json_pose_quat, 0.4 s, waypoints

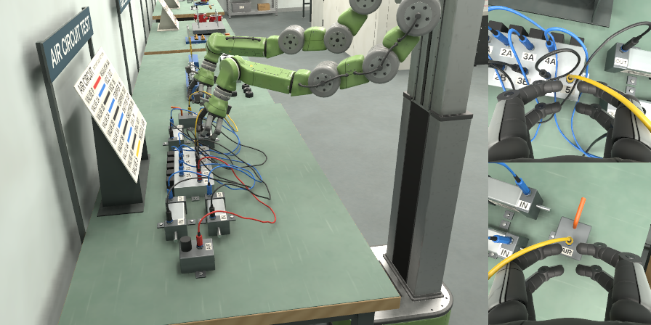R 707 -389 88, 42 15 -90, 34 -94 0, 18, tips 18 -17 131, 18 17 131, -18 17 131, -18 -17 131. L 692 -43 84, 46 7 -88, 16 -99 0, 19, tips 18 17 131, 18 -17 131, -18 -20 131, -18 17 131. Base. Camera 727 1464 709, -10 -89 -44, -99 13 -4
{"right": {"position": [0.707, -0.389, 0.088], "rotation": [0.039, -0.959, -0.171, -0.225], "gripper": 0.018, "thumb": [0.018, -0.017, 0.131], "index": [0.018, 0.017, 0.131], "middle": [-0.018, 0.017, 0.131], "ring": [-0.018, -0.017, 0.131]}, "left": {"position": [0.692, -0.043, 0.084], "rotation": [0.018, -0.967, -0.077, -0.241], "gripper": 0.019, "thumb": [0.018, 0.017, 0.131], "index": [0.018, -0.017, 0.131], "middle": [-0.018, -0.020, 0.131], "ring": [-0.018, 0.017, 0.131]}, "base": [0.000, 0.000, 0.000]}

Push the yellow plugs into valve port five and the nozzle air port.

{"right": {"position": [0.659, -0.406, 0.166], "rotation": [0.062, -0.943, -0.229, -0.232], "gripper": 0.021, "thumb": [0.018, -0.018, 0.131], "index": [0.018, 0.018, 0.131], "middle": [-0.018, 0.018, 0.131], "ring": [-0.018, -0.018, 0.131]}, "left": {"position": [0.649, -0.023, 0.171], "rotation": [-0.016, -0.967, 0.027, -0.251], "gripper": 0.020, "thumb": [0.018, 0.019, 0.131], "index": [0.018, -0.018, 0.131], "middle": [-0.018, -0.018, 0.131], "ring": [-0.018, 0.018, 0.131]}}
